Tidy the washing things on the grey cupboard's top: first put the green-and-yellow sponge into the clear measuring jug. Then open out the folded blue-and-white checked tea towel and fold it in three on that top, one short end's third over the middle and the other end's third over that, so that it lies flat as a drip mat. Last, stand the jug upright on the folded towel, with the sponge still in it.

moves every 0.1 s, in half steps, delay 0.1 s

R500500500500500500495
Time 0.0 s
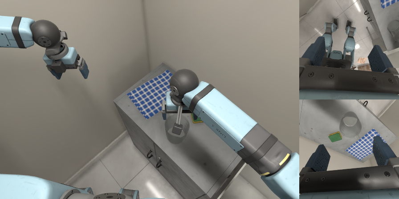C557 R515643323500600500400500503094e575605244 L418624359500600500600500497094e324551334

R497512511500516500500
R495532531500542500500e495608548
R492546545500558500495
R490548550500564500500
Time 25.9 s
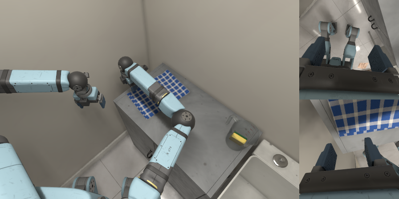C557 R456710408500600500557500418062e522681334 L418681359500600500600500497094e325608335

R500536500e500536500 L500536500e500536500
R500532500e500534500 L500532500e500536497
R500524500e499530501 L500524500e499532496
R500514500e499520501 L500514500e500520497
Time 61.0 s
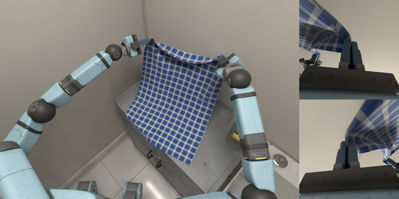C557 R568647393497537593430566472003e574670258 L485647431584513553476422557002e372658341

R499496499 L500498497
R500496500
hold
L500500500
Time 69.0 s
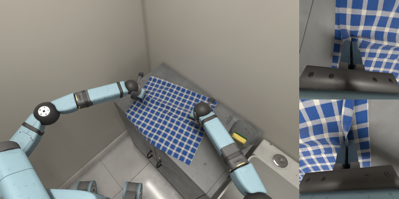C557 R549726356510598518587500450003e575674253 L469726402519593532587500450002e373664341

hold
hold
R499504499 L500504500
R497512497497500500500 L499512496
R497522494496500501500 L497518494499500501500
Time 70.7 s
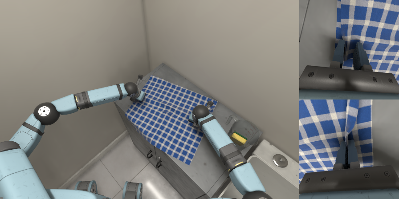C557 R548733355509599515587500450003e575675254 L467731401518593531587500451025e371666343

R501504499 L487500507
L489500506500500500513
R500504500 L489500509
L490500507
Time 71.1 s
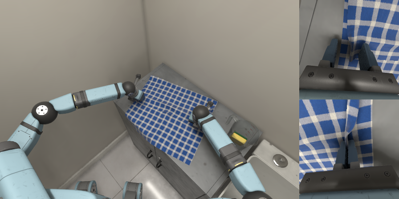C557 R548733355509599515587500450003e575675254 L464731403518593531587500450050e369666344

R500506500 L493496504
hold
L500498500
hold
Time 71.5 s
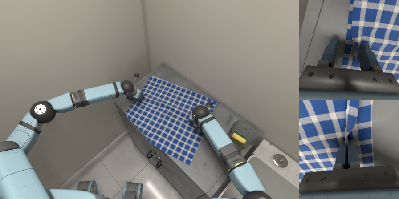C557 R548733355509599515587500450003e575675254 L463730404518593531587500451050e368666344

hold
L497490500493500504500
L491482497487500507500
R500504500 L482488496486500509500
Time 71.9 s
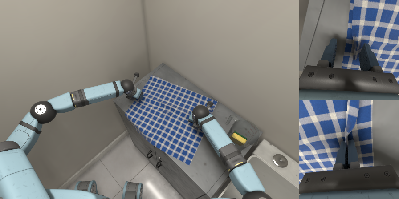C557 R548733355509599515587500450003e575675254 L462728404516595528587500451050e368666344

L475500497487500510500
L483508500492500506500
L499512499
L507514496
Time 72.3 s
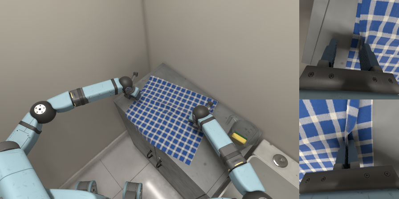C557 R548733355509599515587500450003e575675254 L458729403512597521587500450050e368667344

L513514493
L513512493
L511510494
L508510497
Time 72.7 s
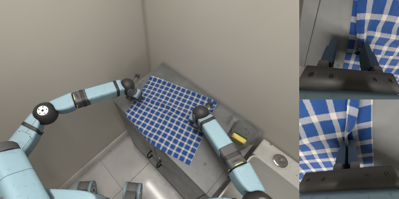C557 R548733355509599515587500450003e575675254 L461731401512597521587500450050e370669344

L504510499
L497506503
L487502507
L482502510
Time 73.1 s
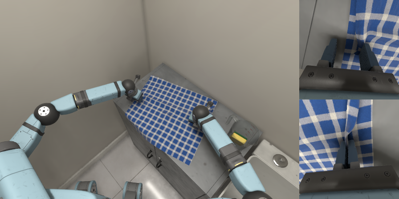C557 R548733355509599515587500450003e575675254 L460733402511597521587500450050e369669344

L480500511
L483500511e487492504
L486496506
L489478486
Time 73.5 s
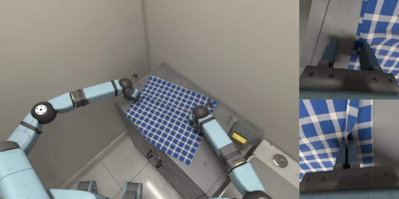C557 R548733355509599515587500450003e575675254 L456732404512597521587500450050e366668345

L494460463500500500494
L508470441
L522492426500500500490e494468497
L525506426e504478496
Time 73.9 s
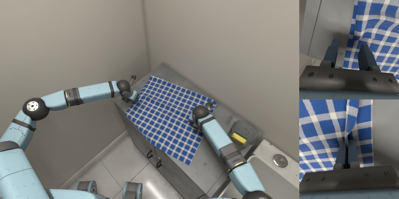C557 R548733355509599515587500450003e575675254 L458727392512597521587500450040e362660346

L521512439e507488496
R500506500 L511522460e507500499
L504528479
R501504501 L501520493
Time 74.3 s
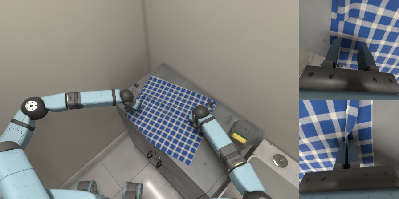C557 R548733355509599515587500450003e575675254 L460731382512597521587500451040e362659345

L501506499
hold
L500500500
hold
R500506500 L501504501
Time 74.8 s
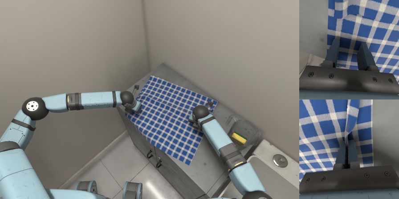C557 R548733355509599515587500450003e575675254 L461732382512597521587500450040e362660345

L501508501
L500508500
R500504500 L500506503
R497504497500504500500 L501504510500504500500
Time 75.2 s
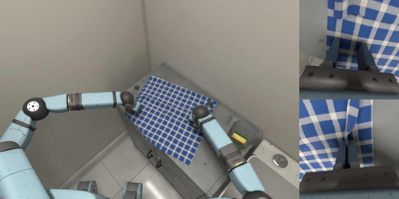C557 R548733355509599515587500450003e575675254 L461733382512597521587500450040e363661345

R496504493500508500500 L503502517500508500500
R491506489500512500500 L504502524501512499500
R487506485500516500500 L506502531504516499500
R486504483500518500500 L509504534504516499500
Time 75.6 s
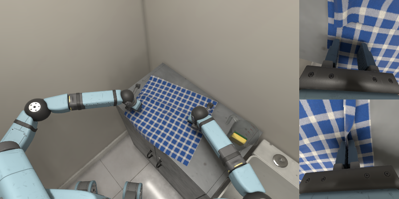C557 R547733353510598514583500444003e575675253 L461733386514597521583500444040e363663346

R486504483500518500500 L510506535503516497500
R486506483499516501500 L510506535503518497500
R486506486499516501500 L510506532504518496500
R486506489500516500500 L512506528503516497500
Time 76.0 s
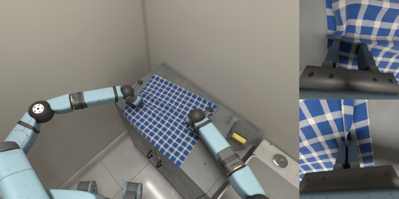C557 R543733349511599513574500433003e575675251 L463733394519596521574500433040e365668346

R487506490500514500500 L510506527503512497500
R491506492500510500500 L509506520503508497500
R496506496 L504506513501506499500
R497506500
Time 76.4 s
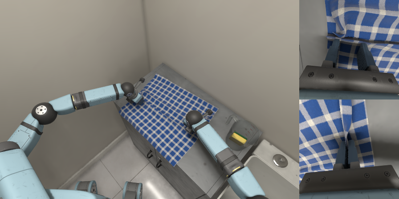C557 R541733347513598512569500428003e575675251 L465733398522595521569500427040e367671345

L503506503
hold
hold
R500506500
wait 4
R497506497
R497506494499502501510
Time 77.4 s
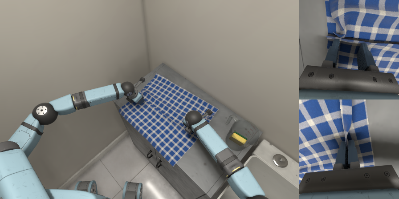C557 R541733347513598512569500428003e575676251 L465733398522595521569500427040e367671345

R501506493
R508506491500500500522
R510504490
R510504490499500499513
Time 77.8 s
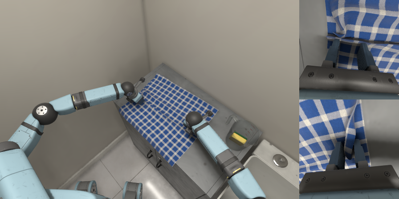C557 R542733345512599512568500427025e575676248 L465733398522595521569500427040e367671345

R510506490
R510506490500500500512
R511504491
R511504491500500500506
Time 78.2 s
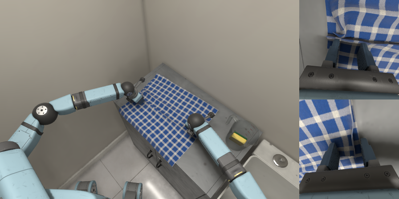C557 R543733343512599512568500427050e575676246 L465733398522595521569500427040e367671345

R508504494
R504504496
R504504499
hold
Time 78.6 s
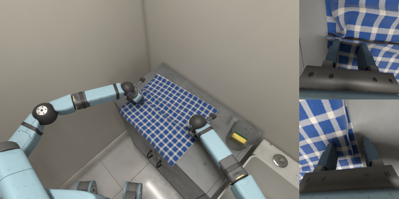C557 R545733342512598512568501427056e575676244 L465733399522595521569500427040e367671345

hold
hold
hold
R503498500493500504500
R507494496489500509500
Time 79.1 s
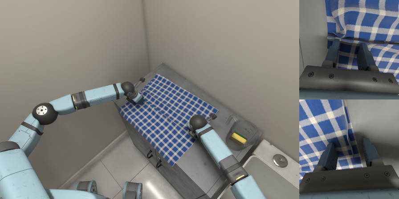C557 R545733341512599512568500427056e575676243 L465733399522595521569500427040e367671345

R515496490490500510500
R524500481492498509500
R528502477 L501504499
R527502476
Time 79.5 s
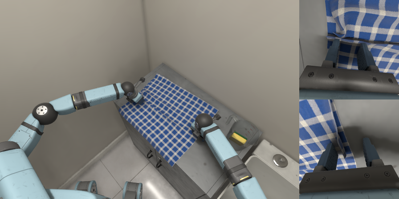C557 R550733338505600504569500428056e575676240 L465733399522595521569500427040e367671345

R525502474
R522500474 L500506500
R522500477
R518496481
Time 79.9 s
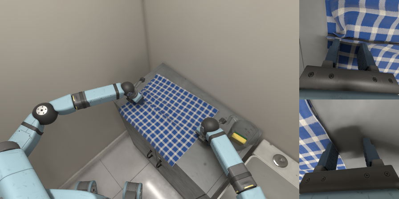C557 R555733332505600504569500428056e575676233 L465733399522595521569500427040e367671345

R513486487
R508478491
R506486497
R501496501
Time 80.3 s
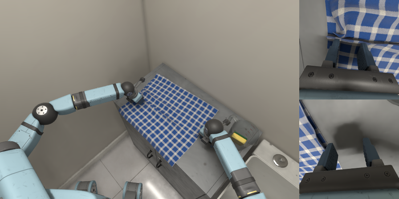C557 R557729330505600505569500428056e575676230 L465733399522595521569500427040e367671345

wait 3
L500504500
hold
R500502500
R500502500
hold
hold
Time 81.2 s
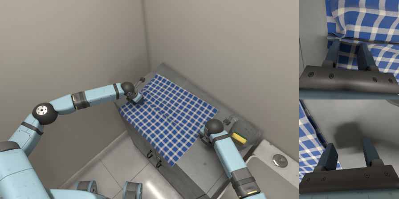C557 R557729330505600504569500428056e575676230 L465733399522595521569500427040e367671345

R477496494 L499498496
R455492489 L494490492
R446490489 L490482490
R448490488 L489480489
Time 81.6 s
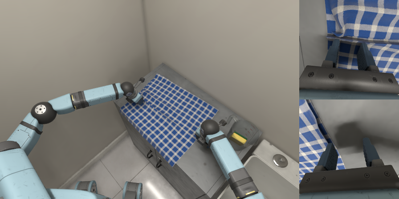C557 R551728329505600504569500428056e575676230 L464732398522595521569500427040e365670345

R448492488 L491482489
R450492488 L491482492
R469494492
L499498499
